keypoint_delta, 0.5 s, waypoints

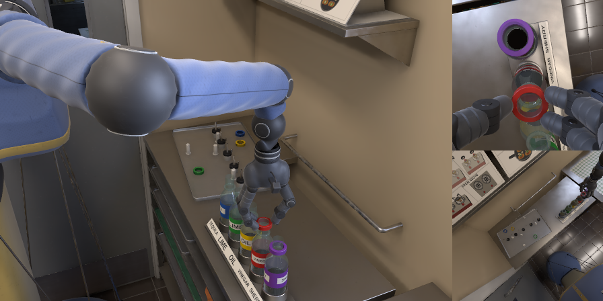R 95 713 885, 1 100 -2, -99 0 -13, 32, tips 0 -28 176, 15 28 178, -15 26 178. Base. Camera 919, 0 50 86, 100 0 0

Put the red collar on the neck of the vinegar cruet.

R500513500486500498515500502t500510496i500491498m500492498
